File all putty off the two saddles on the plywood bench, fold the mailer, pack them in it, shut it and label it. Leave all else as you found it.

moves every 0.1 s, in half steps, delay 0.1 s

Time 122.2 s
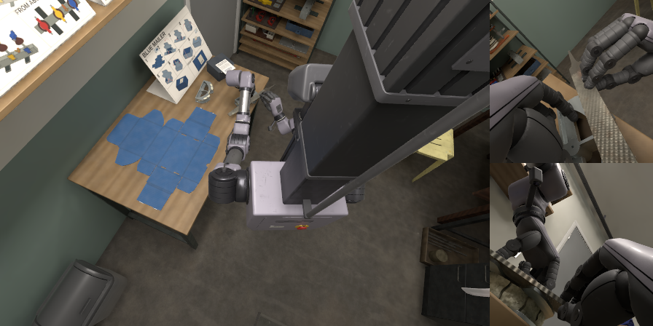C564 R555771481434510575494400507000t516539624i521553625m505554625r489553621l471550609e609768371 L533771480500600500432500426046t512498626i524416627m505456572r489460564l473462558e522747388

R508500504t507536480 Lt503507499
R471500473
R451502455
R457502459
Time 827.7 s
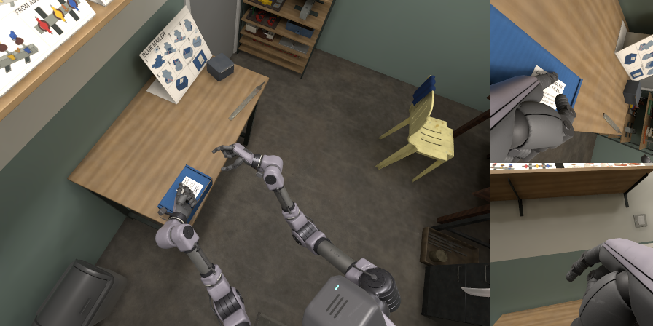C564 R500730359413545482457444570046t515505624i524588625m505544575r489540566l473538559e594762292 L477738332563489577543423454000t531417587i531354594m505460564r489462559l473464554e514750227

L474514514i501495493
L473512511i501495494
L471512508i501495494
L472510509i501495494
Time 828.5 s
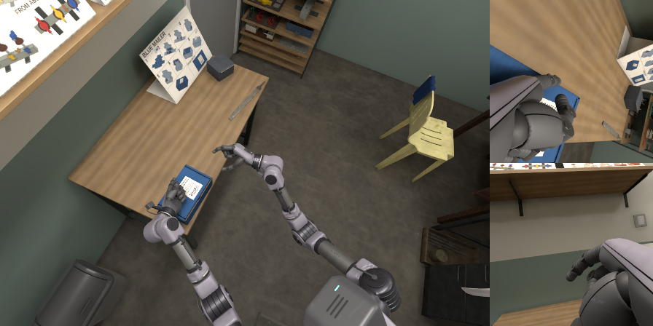C564 R500730359413545482457444570046t515505624i524588625m505544575r489540566l473538559e594762292 L466739337563488577540421454000t531417587i530358598m505460564r489462559l473464554e503738229

L476498511i500499499
L483498506i500501501
Li500502503
Li500502502
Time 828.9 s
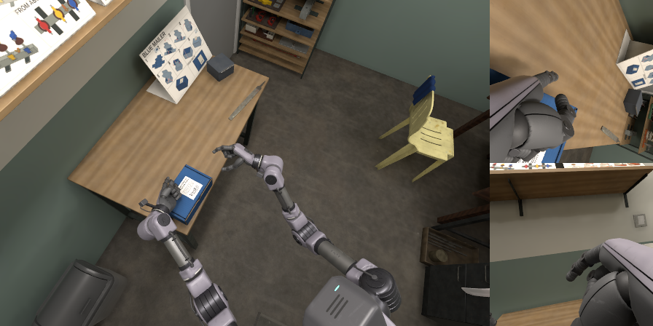C564 R500730359413545482457444570046t515505624i524588625m505544575r489540566l473538559e594762292 L461739339563488577540420455000t531417587i531355595m505460564r489462559l473464554e498730230

hold
hold
hold
L500486500
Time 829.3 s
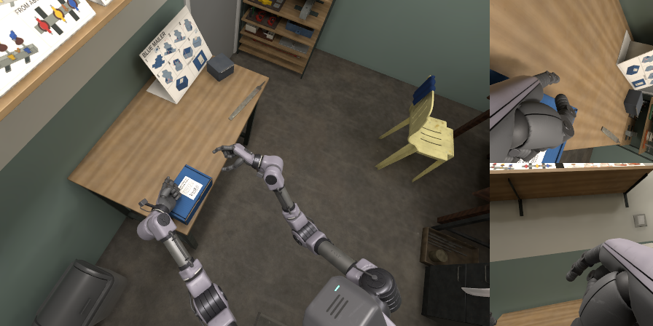C564 R500730359413545482457444570046t515505624i524588625m505544575r489540566l473538559e594762292 L461739339563488577540420455000t531417587i530357597m505460564r489462559l473464554e498730230

L504470498500502500500
L524464492496506499500
L545464482491512495500
L563474468491516492500
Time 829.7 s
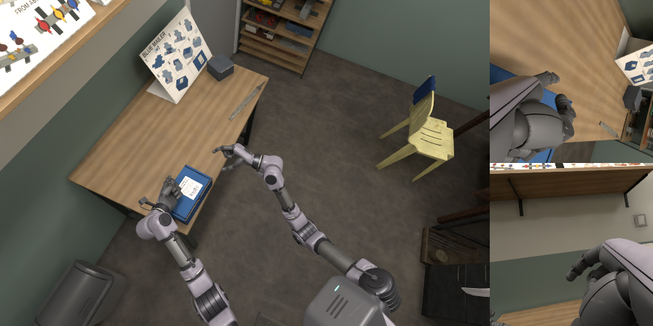C564 R500730359413545482457444570046t515505624i524588625m505544575r489540566l473538559e594762292 L464733338565490575538419456000t531417587i530357597m505460564r489462559l473464554e499731231

L574484459490518490500
L579496456490518493500
L575504458493516493500
L561514467496512496500
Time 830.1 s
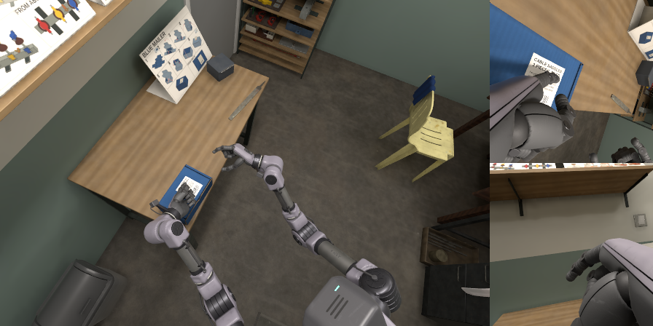C564 R500730359413545482457444570046t515505624i524588625m505544575r489540566l473538559e594761292 L480730329573491568528414458000t531417587i530357597m505460564r489462559l473464554e506741230

L544520476499506499500
L526524486
L514526494
L506524497
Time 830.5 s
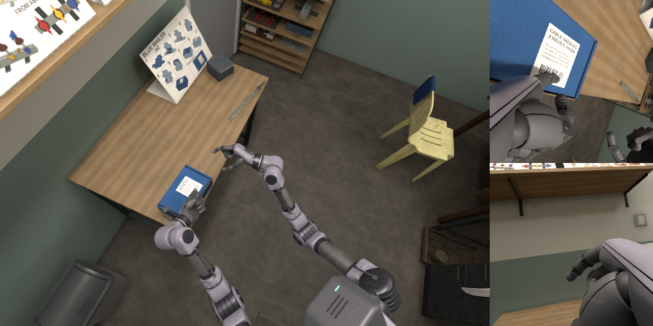C564 R501730359413545482457444570046t515505624i524588625m505544575r489540566l473538559e594762292 L489735324575491566526413459000t531417587i530357597m505460564r489462559l473464554e514749228

L501520499
L500514500i500498498
Li501495495
Li501493492
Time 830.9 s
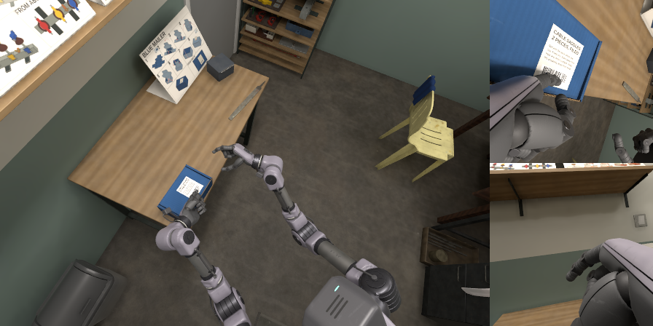C564 R500730359413545482457444570046t515505624i524588625m505544575r489540566l473538559e594762292 L489737324575491566527413458000t531417587i530360601m505460564r489462559l473464554e515751227

Li501490487
Li501493491
L499512501i501495494
L494514503i501495494
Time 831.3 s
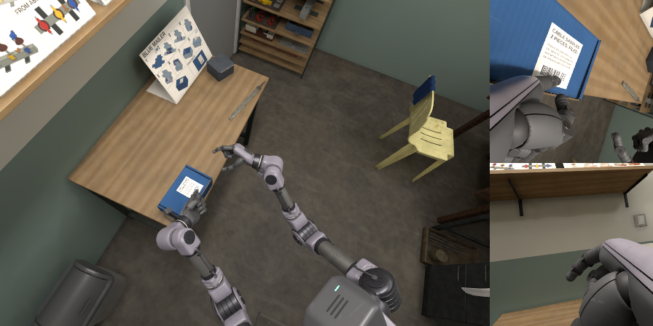C564 R500730359413545482457444570046t515505624i524588625m505544575r489540566l473538559e594762292 L489737324575491566527413458000t531417587i530359600m505460564r489462559l473464554e515751227

L489512506i501495494
L482508511i501495494
L476508511i501495494
L473506511i501495494
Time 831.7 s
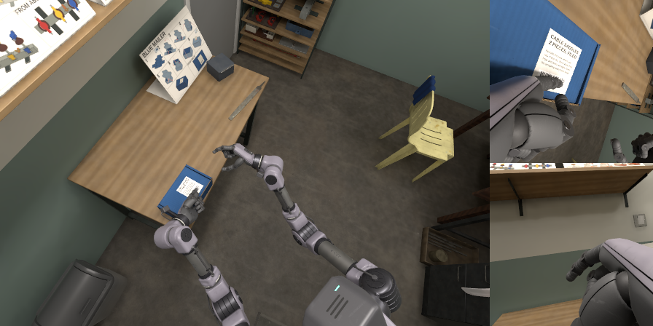C564 R501730359413545482457444570046t515505624i524588625m505544575r489540566l473538559e594762292 L487738326575491565526413458000t531417587i530363604m505460564r489462559l473464554e513750227

L475504509i501495494
L475504509i501494493
L475502509i501492490
L475502512i501488487
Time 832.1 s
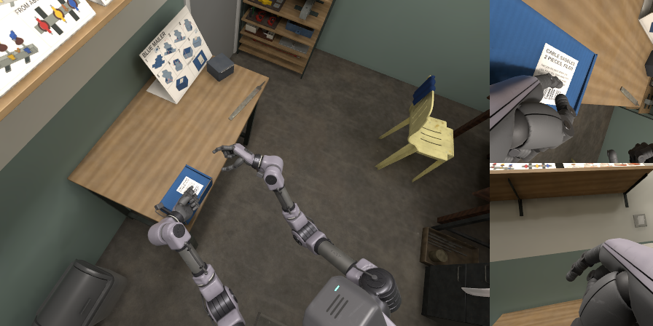C564 R500730359413545482457444570046t515505624i524588625m505544575r489540566l473538559e594762292 L481737328575490565525413458000t531417587i529364604m505460564r489462559l473464554e508745228

L473504511i501488486
L475506509i501489486
L473508508i501491488
L473510508i501495494
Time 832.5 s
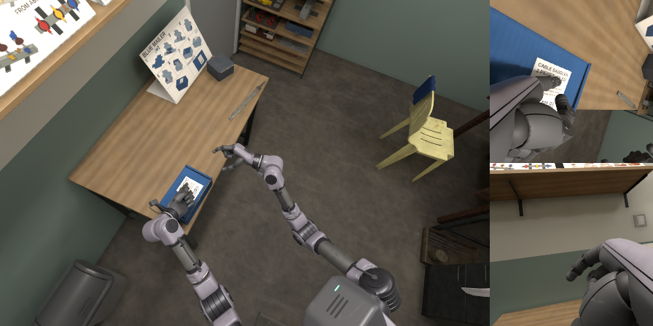C564 R500730359413545482457444570046t515505624i524588625m505544575r489540566l473538559e594762292 L477736331576490565526413457000t531417587i530360601m505460564r489462559l473464554e504739229

L472508509
L476508508i501495494
L485506505i501495494
hold
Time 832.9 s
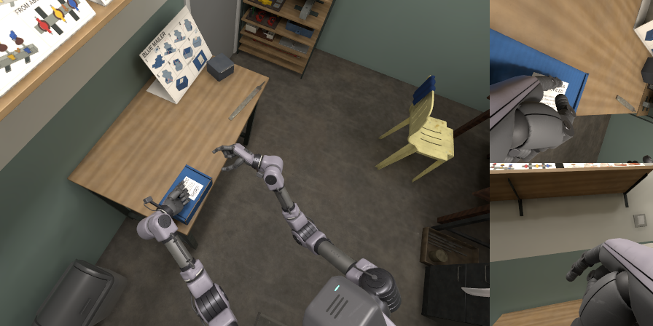C564 R500730359413545482457444570046t515505624i524588625m505544575r489540566l473538559e594762292 L472737333575490565525413457000t531417587i530362603m505460564r489462559l473464554e499732230

Li501495494
hold
R503504497t500504500i500497500 L497502497t500501500i500497497
R515522481506498503500t500507500i499494500 L497494497i500496496
R526542464511496502500i499493500 L498480496
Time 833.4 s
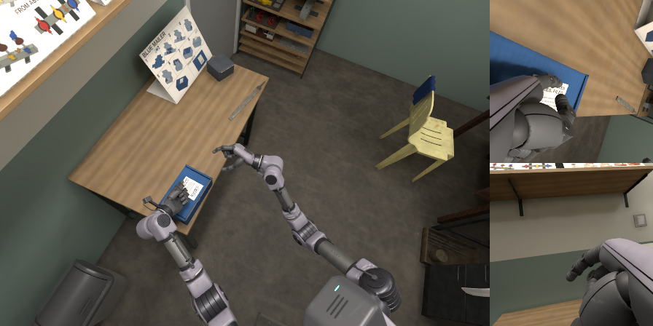C564 R501730359413545482457444570045t515506624i524588625m505544575r489540566l473538559e594762292 L472737333575490565526413458000t531417587i530362603m505460564r489462559l473464554e499731230

R530552457514496502500t500504500i499494500 L495458485i500496496
R525554455514496505500t500503500i499495500 L489440471i500497496
R517554456514494505500t500503500i500495500 L484440458t499500499i500498498
R511556453516494504500i500495500 L481446450
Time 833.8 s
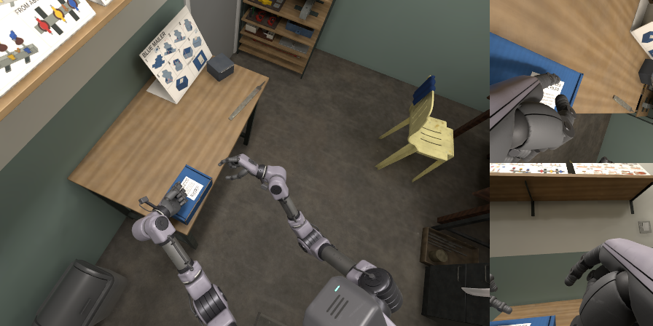C564 R506740350412545485457436563035t515512624i523580625m505544575r489540566l473538559e603771284 L470728330575491566526413459000t531418588i530357597m505460564r489462559l473464554e498731230

R504554452517494505500t500503500i500496500 L480454443t500500499
R496556452517494505500t500503500i500496500 L481458438t500500499i500499499
R487554452516494507500t500504500i500496500 L481462436i500499498
R479552453514494505500t500504500i500496500 L479466434t500500499
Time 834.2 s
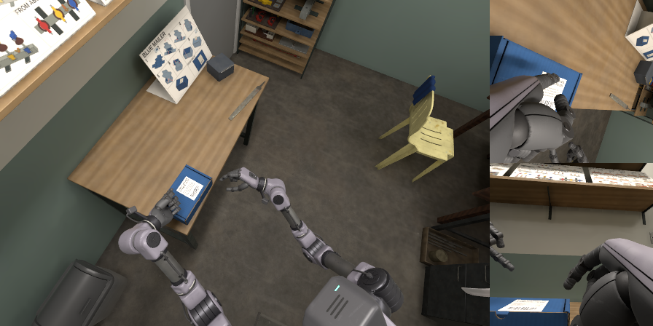C564 R507753340411544487456427553028t515515624i523574625m505544575r489540566l473538559e609777275 L466717318575491566526413459000t531418586i530356596m505460564r489462559l473464554e494734224

R472550454516494504500t500504500i500496500 L481468433t500500499i500499498
R466546457516494504500t500504500i500496500 L481474438i500498498
R460544460516494504500t500504500i500496500 L489484462t500500499i500498498
R456538465513496504500t500504500i500496500 L495494487
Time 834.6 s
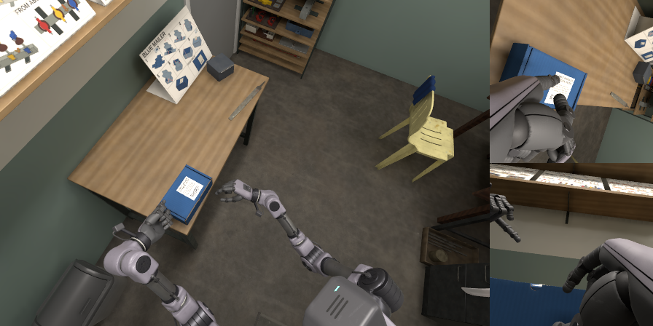C564 R501764330410542488457420542021t515520624i522569625m505544575r489540566l473538559e607780267 L462711303575491566526413459000t530417585i530357597m505460564r489462559l473464554e487738216

R458522483509498503500t500504500i500496500 Lt500500499i500499498
R462508500t500504500i500496500
R463500507t500504500i500496500
R466500507t500504500i500496500 Li500498498
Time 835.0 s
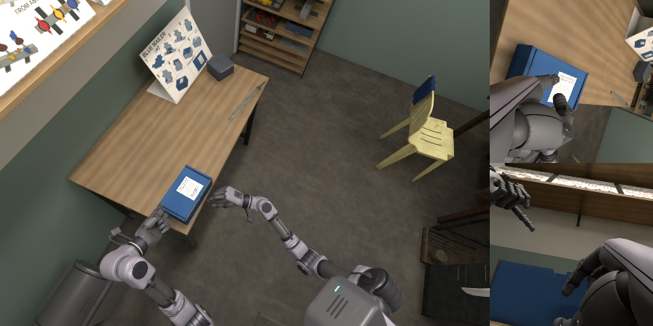C564 R492769326409541490458416535014t515525624i522564625m505544575r489540566l473538559e600779265 L461710302575491566525413459000t530417584i530357597m505460564r489462559l473464554e486738215

R472500507t500504500i500496500 Li500498498
R475500509t500504500i500496500
R478500512t500504500i500496500 Li500499498
R478500512t500504500i500497500
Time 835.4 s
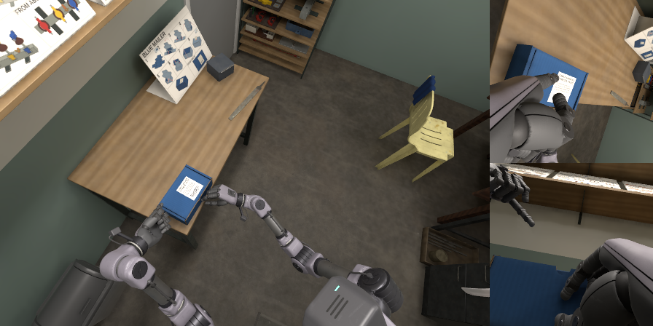C564 R485769327409541489458416535007t515529624i521558625m505544575r489540566l473538559e595776267 L461710302575491565525413458000t530417584i530355596m505460564r489462559l473464554e486738215

R476500511t500504500i500497500 L500500500
R476500511t500504500i500497501 Li500498498
R475500512t500504500i500498501 Li500498498
R475500512t500504500i500497501
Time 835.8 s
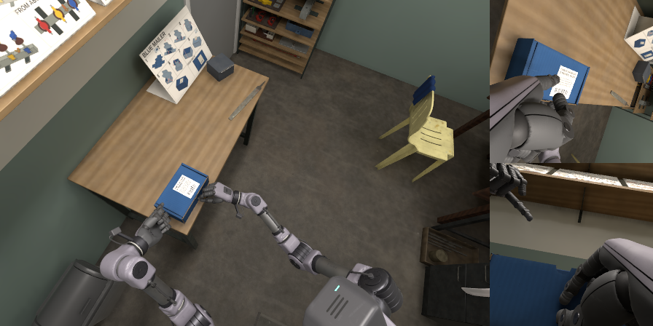C564 R481769330409541489458416535000t515534624i521553625m505544575r489540566l473538559e591773270 L462710302575491565525413458000t530417584i530356597m505460564r489462559l473464554e486738215

R476500514t500504500 Li500499498
R479500511t500504500
R486500506t500505500
Rt500505500 Li500498498
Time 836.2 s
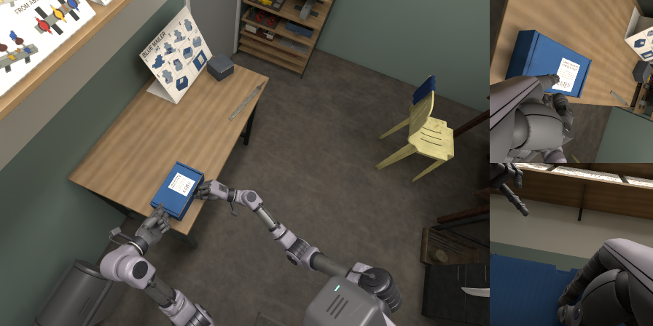C564 R476769332409541489458416535000t515538625i521550625m505544575r489540566l473538559e587769274 L462710302575491565525413458000t530417584i530356597m505460564r489462559l473464554e486738215

Rt500505498i499496498m500500499 Li500498498
Rt501505498i500495498m500500497r500501498l500500498
Rr500500497 Li500499498
Rt501505499m500500497r500500497l500500497
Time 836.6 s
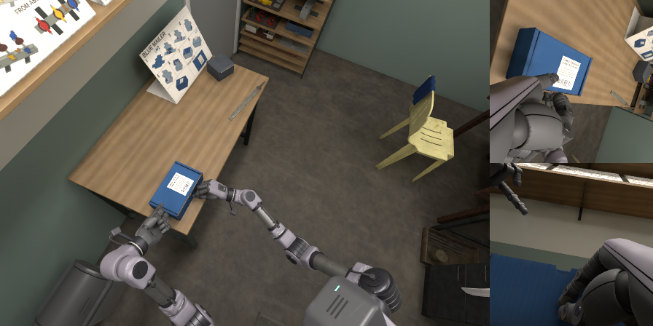C564 R475769332409541489458416535000t515540624i521550625m505544573r489540565l473538559e587769274 L461710302575491565525413458000t530417584i530355596m505460564r489462559l473464554e486738215

R499500501m500500497r500500497
R497498503m500500497r500501498l500501498 Li500498498
Li500498498
Rt501504498i500497499
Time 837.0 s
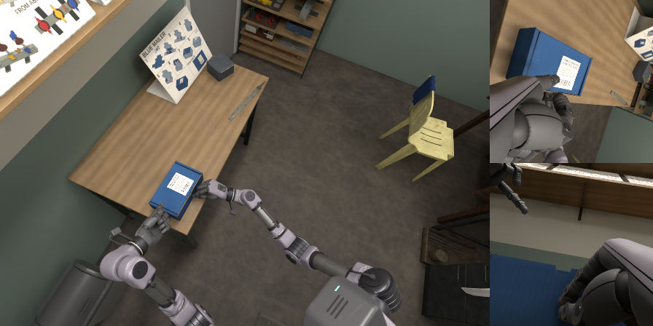C564 R475769333409541489458416535000t515540625i521549625m505544569r489540561l473538556e586769275 L462710302575491565525413459000t530417584i530356597m505460564r489462559l473464554e486738215

Li500499498
hold
R511496500t500502499i500499500 L503498497t495529529i496534525m500497532r500499505l500499505
R535490497t500490501i501513503m500500502r500500502l500499502 L508494491t488563540i494552529m500456562
R555484497t500475501i503528502m500500505r500499504l500499504 L514492485t486565533i495548520m500453554r500499505
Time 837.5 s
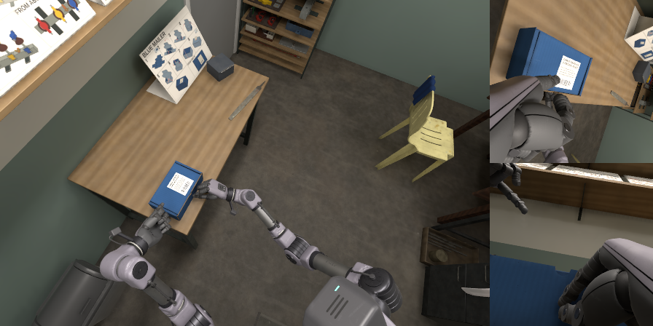C564 R476768333409541489458416535000t515539624i521550625m505544569r489541561l473539555e587769274 L462710301575491565525413458000t530422591i529363605m505462571r489462560l473463555e487738215

R561478499t500471500i503530501m500500505r500499505l500499504 L516492482t489553514i498524505m500455526r500498503
R558472505i502527498 L514492483t494531502i500502500m500477503r500499502
R553468511i501511498 L512490484t498518500m500488500
R551466515 L512490484m500494500
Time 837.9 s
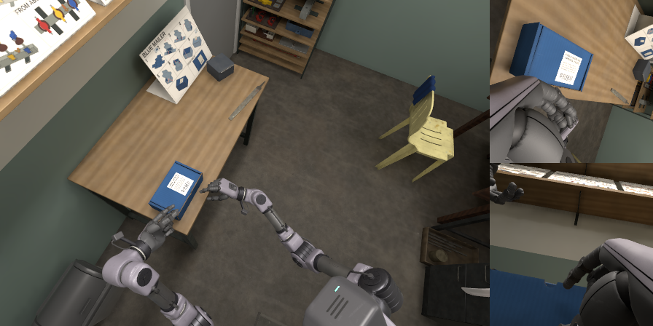C564 R488763333409541490458416535035t514512625i523580627m505543574r489540566l473537559e596775272 L465708298575491566526413459067t516492625i525408625m505412625r489460565l473463559e487741213

R549464518i500499499 L514492485
R545462523t501500500 L515492484
R541460527 L514490483
R539458528 L514490483
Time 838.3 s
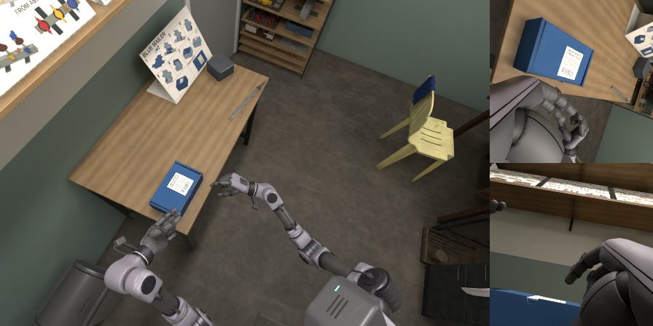C564 R499755337409541490458416535040t515509624i524583626m505544574r489540566l473537559e604776276 L468706294575491566526413459079t515500624i525406625m505406625r489460566l473463559e487743211

R536456531 L514490485
R534458531 L514490485
R532456533 L514490483
R524464528 L511492485
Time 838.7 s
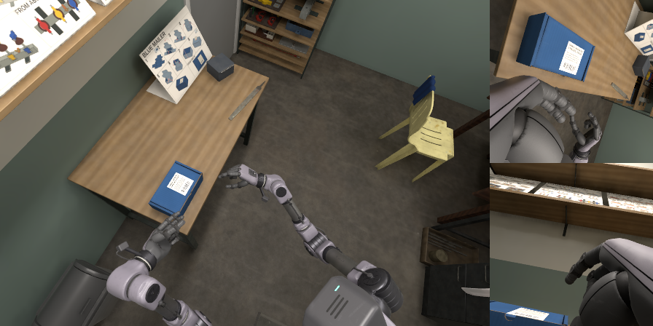C564 R507746344409541489458416535039t515509624i524583626m505544574r489540566l473537559e611774283 L471703291575491566526413459079t515501624i525406625m505406625r489460566l473463559e487744210

R512482514
hold
R500500500
R500500500
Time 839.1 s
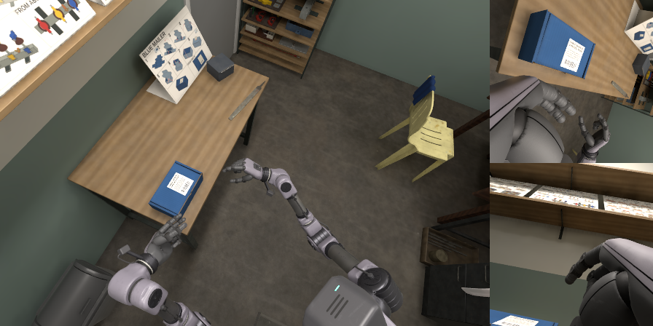C564 R511741347409541489458416535039t515509624i524584626m505544574r489540566l473537559e614772288 L472702289575491566525413459079t515501624i525406625m505406625r489460566l473463559e486745209

hold
hold
hold
hold
